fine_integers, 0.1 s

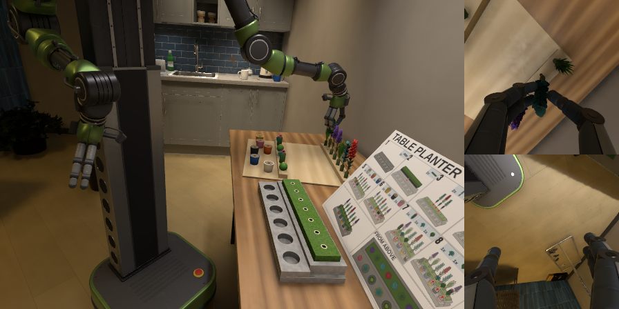R 137 -266 119, 7 -35 -93, 89 -40 22, 126, tips 0 -75 146, 12 74 147, -12 74 147. L 432 687 142, 0 0 -100, 30 96 0, 15, tips 0 17 144, 12 -15 146, -12 -15 146. Base. Camera 796 -467 453, -58 71 -40, 75 65 6
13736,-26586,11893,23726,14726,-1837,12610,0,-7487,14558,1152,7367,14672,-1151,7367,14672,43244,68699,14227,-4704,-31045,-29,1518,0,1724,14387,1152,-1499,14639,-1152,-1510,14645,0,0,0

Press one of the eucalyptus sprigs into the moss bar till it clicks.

13735,-26593,11890,23729,14728,-1829,12610,0,-7483,14560,1151,7360,14675,-1151,7360,14675,43306,68651,15713,-4709,-31036,-7,63,0,-237,13489,1152,291,13929,-1151,282,13936,-3,-2,1
